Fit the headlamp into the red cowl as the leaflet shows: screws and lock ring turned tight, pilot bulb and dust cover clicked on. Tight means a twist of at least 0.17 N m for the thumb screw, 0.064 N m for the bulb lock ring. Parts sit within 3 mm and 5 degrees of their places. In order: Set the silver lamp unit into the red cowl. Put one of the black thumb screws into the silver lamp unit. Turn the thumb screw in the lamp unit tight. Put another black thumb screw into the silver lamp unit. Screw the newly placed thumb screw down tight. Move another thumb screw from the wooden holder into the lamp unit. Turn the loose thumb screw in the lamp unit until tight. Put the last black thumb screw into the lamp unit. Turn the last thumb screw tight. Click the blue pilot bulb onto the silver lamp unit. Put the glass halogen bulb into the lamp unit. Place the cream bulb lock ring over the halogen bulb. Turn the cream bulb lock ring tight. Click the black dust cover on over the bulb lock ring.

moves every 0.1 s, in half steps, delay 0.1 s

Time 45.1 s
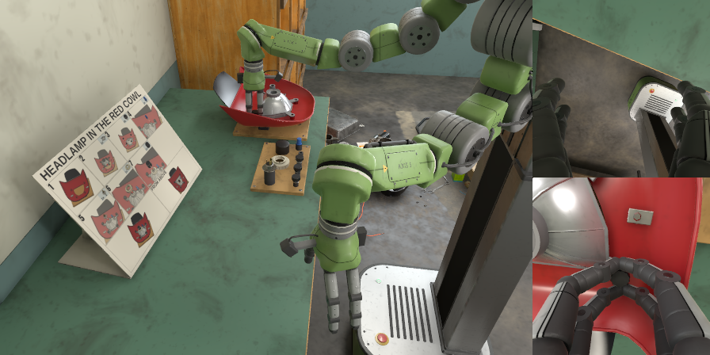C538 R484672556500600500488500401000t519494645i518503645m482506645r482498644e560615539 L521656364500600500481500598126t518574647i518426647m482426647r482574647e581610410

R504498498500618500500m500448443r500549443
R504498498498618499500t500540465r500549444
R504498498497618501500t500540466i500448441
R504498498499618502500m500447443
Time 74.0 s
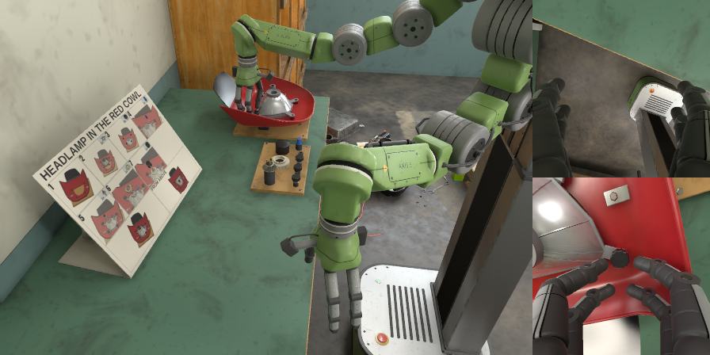C538 R479669558500600500466500406029t517478646i518522647m482516644r482482645e555611541 L521655364500600500481500598126t518574647i518426647m482426647r482574647e581610410

R502496489500432500500m500505502r500496501
R504500490500432500500m500503501
R504500490500436500500
R504510493500458500500
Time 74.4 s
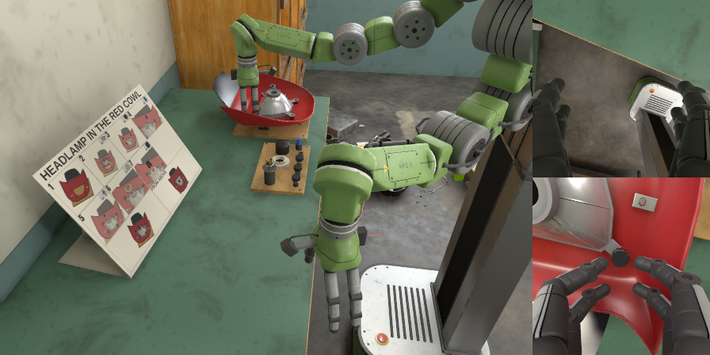C538 R479668556500600500515500401030t518477647i518523647m482522647r482478646e555610540 L521656364500600500481500598126t518574647i518426647m482426647r482574647e581610410

R504518498
R503520499
R503516499t500503500i500497500m500498500r500502500
R503510499500500500500t500509500i500491500m500496500r500508500
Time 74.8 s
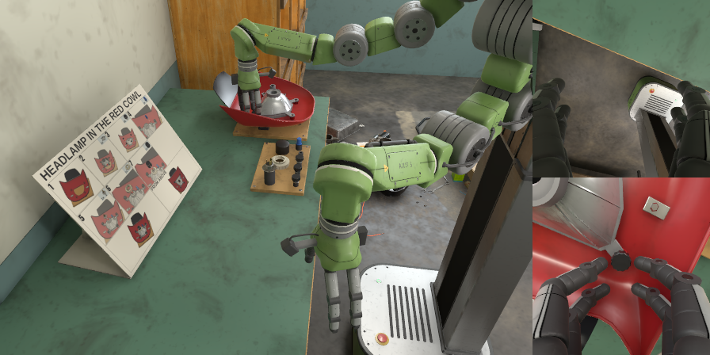C538 R479671555500600500527500404030t518477647i518523647m482520646r482477646e555611539 L522655364500600500481500598126t518574647i518426647m482426647r482574647e581610410

Rt500510500i500489500r500510500
Rt500505500i500495500m500497501r500505500
Rt500499499i500500499m500496500r500505500
Rm500496500
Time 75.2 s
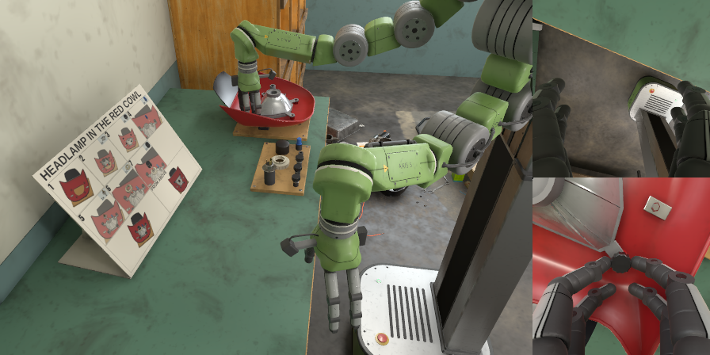C538 R479672555500600500527500404021t519482648i518519648m482516647r482485647e555611539 L521655364500600500481500598126t518574647i518426647m482426647r482574647e581610410

Rt500522491i500471487m500477489r500525488
Rt500539478i500451467m500457468r500544467
Rt500549463i500441444m500450448r500550447
Rt500547464m500455454r500545453
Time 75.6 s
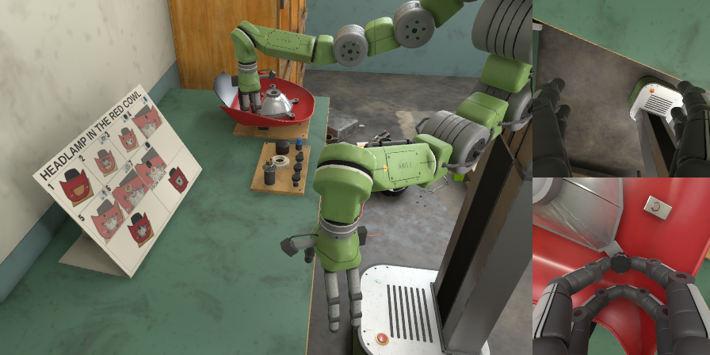C538 R479673555500600500527500404017t518484646i518517646m482505642r482496642e555611539 L521655364500600500481500598126t518574647i518426647m482426647r482574647e581610410

Ri500442445m500456456r500544455
Rr500544456
R501496498500504500500
R502496501500524500500
R501496506499542502500
R501496503499534502500
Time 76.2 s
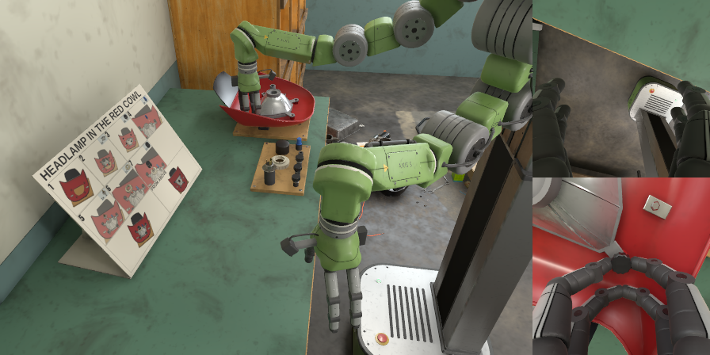C538 R479673555500600500522500402017t518484646i518517646m482505641r482497641e555611539 L521655364500600500481500598126t518574647i518426647m482426647r482574647e581610410

R502496501500516500500
hold
hold
R506496501500526500500
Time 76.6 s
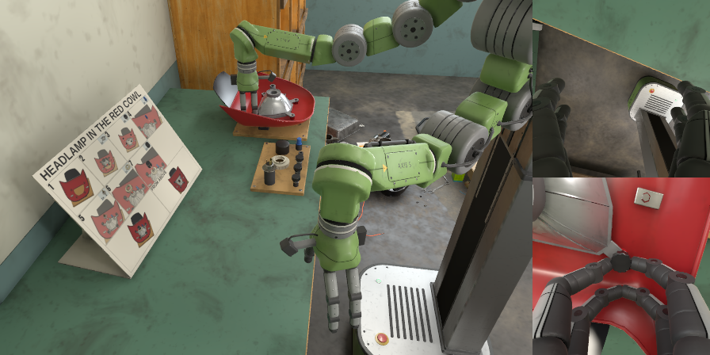C538 R479673556500600500508500400016t518484645i518517646m482505641r482497641e555611540 L521655364500600500481500598126t518574647i518426647m482426647r482574647e581610410

R506496506500544500500
R507496504500536500500
hold
R506496499500506500500
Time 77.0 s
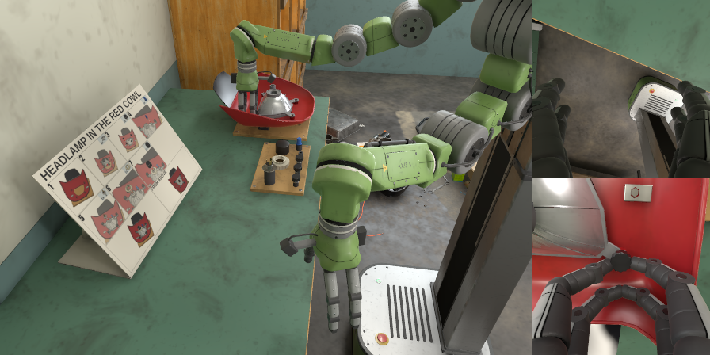C538 R479673557499600500489500401016t517484645i518516646m482505641r482497641e555611540 L521655364500600500481500598126t518574647i518426647m482426647r482574647e581610410

hold
hold
R508496503498526499500
R508496505498546499500
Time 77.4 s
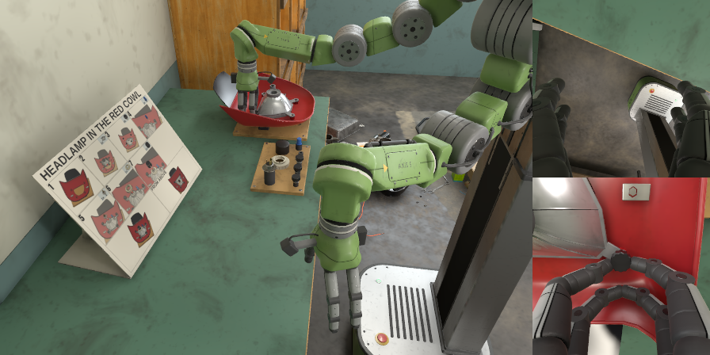C538 R479673557499600500487500401016t517484645i518516646m482505641r482497641e555611540 L521655364500600500481500598126t518574647i518426647m482426647r482574647e581610410

R508496503500538500500
R507496500501518498500
hold
Rt503545466i499442445
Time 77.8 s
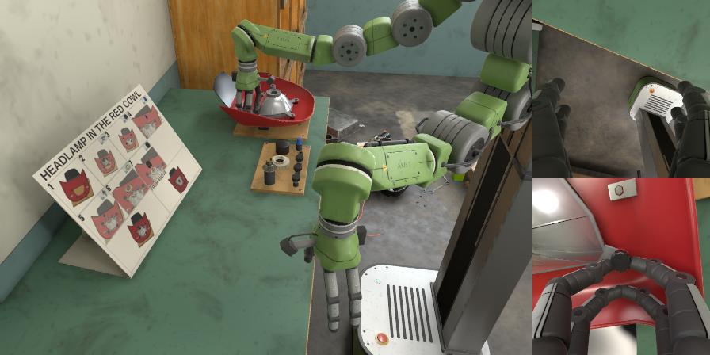C538 R479673558499600500467500406016t516484645i518516646m482505641r482497641e555612541 L521655364500600500481500598126t518574647i518426647m482426647r482574647e581610410

Rt502537477i499450463m500463470r500537469
Rt501514494i499479492m500485492r500515492
Rt499500500i500500501m500500501r500500501
Rt500499500i500501500m500501500r500499500
Rt500499499i500502499m500501499r500499499
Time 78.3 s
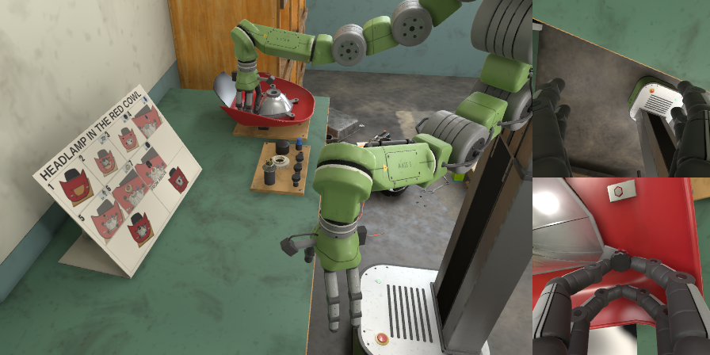C538 R479672558500600500466500406019t516482646i518517646m482506642r482495642e555611541 L521655364500600500481500598126t518574647i518426647m482426647r482574647e581610410

Rt500500499i500502499m500501499r500499499
Rt500498499i500504500m500502500r500498500
Ri500503500m500502500r500498500
Rt500498499i500501500
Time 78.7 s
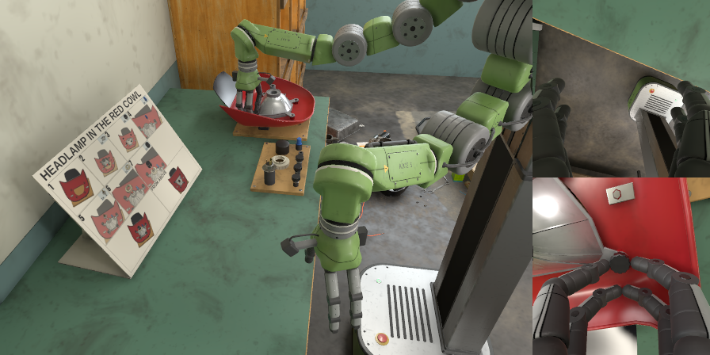C538 R479672558500600500466500406024t516480646i518520646m482509642r482493642e555611541 L522655364500600500481500598126t518574647i518426647m482426647r482574647e581610410

Rt500499500
R504492500t501502500i500499500m500506502r500492502
R504468500499494502500t502502501m500508503r500490503
R508444495499484502500t502501501m500509503r500490503
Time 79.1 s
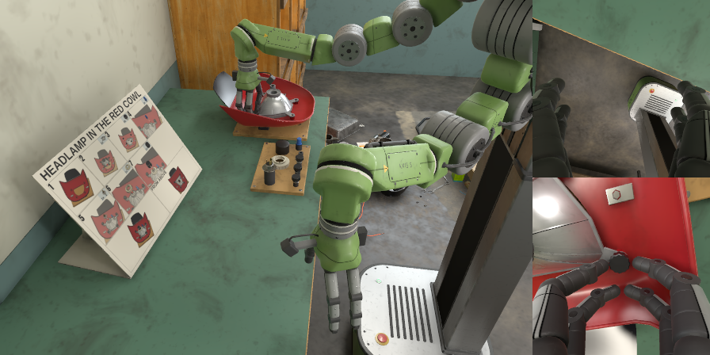C538 R479671558500600500466500406026t517479645i518521646m482512643r482489643e555611541 L521656364500600500481500598126t518574647i518426647m482426647r482574647e581610410

R526438466500460500500i500500501r500493503
R548450431501436498500m500504502
R565470406501422498500
R573488395501418498500r500499500
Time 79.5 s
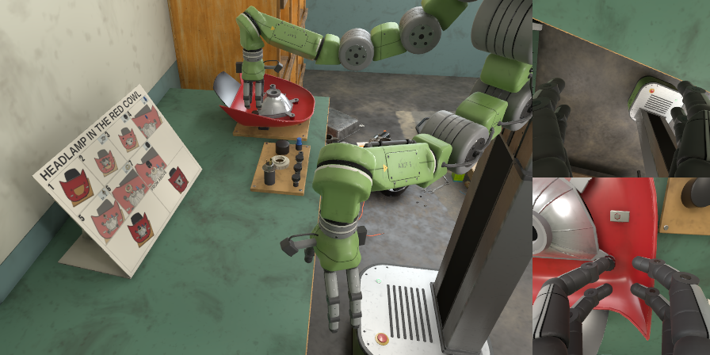C538 R485660549499600500498500400026t518479646i518521647m482520646r482480646e559613537 L521655364500600500481500598126t518574647i518426647m482426647r482574647e581610410

R576500389499418497500r500499500
R573502390499418497500
R573500390499418497500
R574502393499418497500
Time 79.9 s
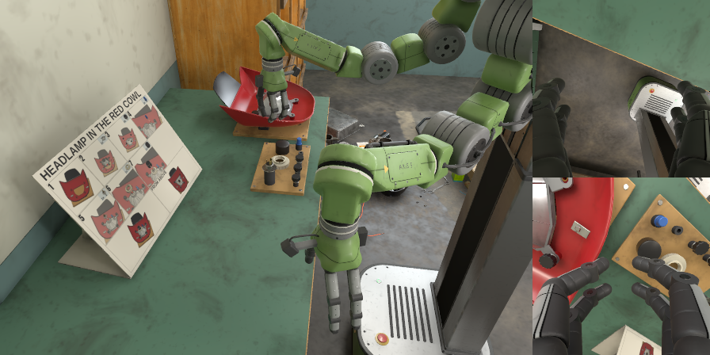C538 R500660526499600501553501415026t518479646i518521647m482521647r482479647e573619527 L522656364500600500481500598126t518574647i518426647m482426647r482574647e581610410

R574506393498418499500
R571512398498420499500
R559530417499428497500
R543550442499438497500
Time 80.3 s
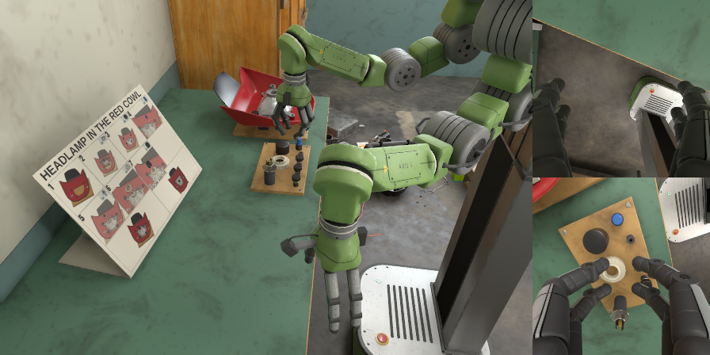C538 R514661504499600500591501458026t518479646i518521647m482521647r482479647e585622519 L522656364500600500481500598126t518574647i518426647m482426647r482574647e581610410

R523558470498458499500
R509552489498476499500
R502530501500490500500
hold
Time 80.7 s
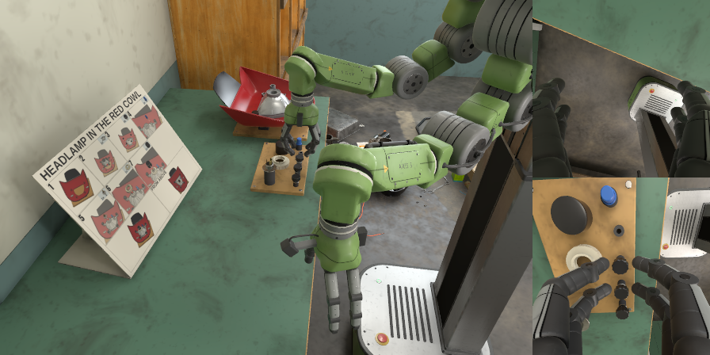C538 R518672498500600500599500483026t518479646i518521647m482521647r482479647e590626518 L521656364500600500481500598126t518574647i518426647m482426647r482574647e581610410

hold
R504498500
hold
hold
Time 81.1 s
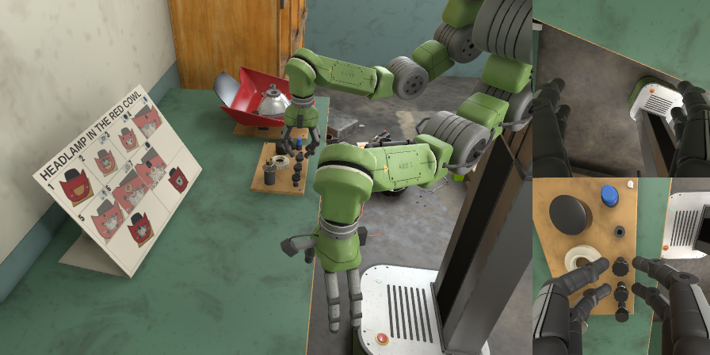C538 R518673498500600500599500484026t518479646i518521647m482521647r482479647e590627518 L522656364500600500481500598126t518574647i518426647m482426647r482574647e581610410

R501500503
hold
hold
hold
R503514502
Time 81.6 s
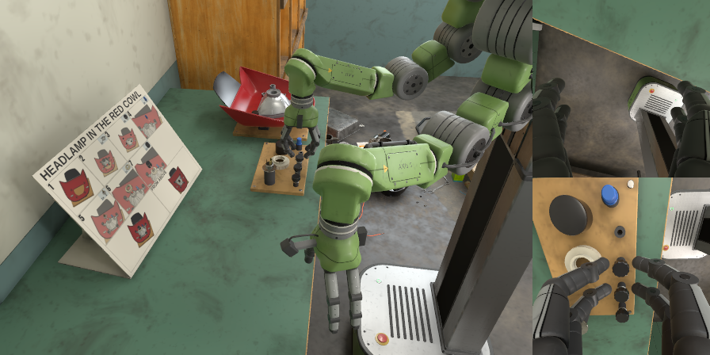C538 R517673499500600500599500484026t518479646i518521647m482521647r482479647e590627518 L521656364500600500481500598126t518574647i518426647m482426647r482574647e581610410

R501528503497498501500
R501532503
R501524503
R502512501
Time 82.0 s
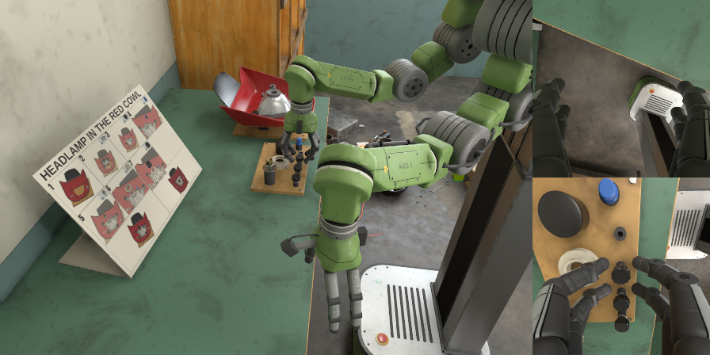C538 R517678499500600499599500484026t518479646i518521647m482521647r482479647e591629518 L521656364500600500481500598126t518574647i518426647m482426647r482574647e581610410

hold
R502498501
Rt500502500i500497500m500497500r500503500
Rt500504500i500494500m500495500r500505500
Rt500504500m500495500
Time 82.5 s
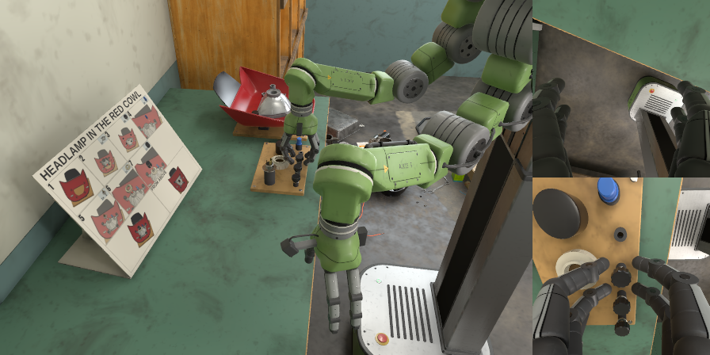C538 R517679499500600499599500484025t518479646i518520647m482520647r482480647e591630518 L521656364500600500481500598126t518574647i518426647m482426647r482574647e581610410

Rt500504500i500494500m500495500r500505500
Rt500504500i500494500m500495500r500505500
Rt500504500i500494500m500495500r500505500
Rt500504500i500494500m500494500r500505500
